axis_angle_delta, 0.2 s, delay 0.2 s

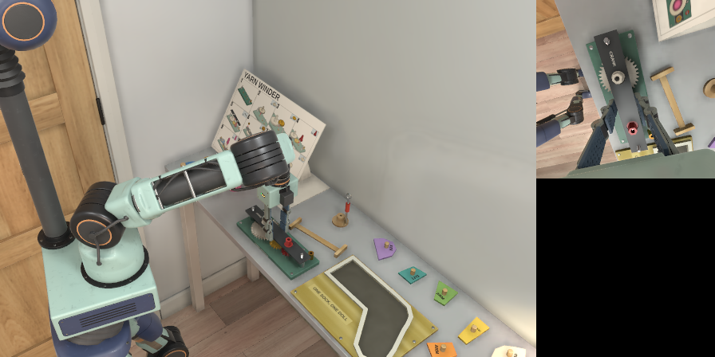R 476 121 61, -1 0 -100, 97 24 -1, 38. Base. Camera 23 -921 1176, 29 72 -63, 93 -38 0

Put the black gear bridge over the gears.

position: 0.0 0.0 0.0; rotation: -0.92 -0.39 0.09 0.1; gripper: 5.4
base: 0.0 0.0 0.0
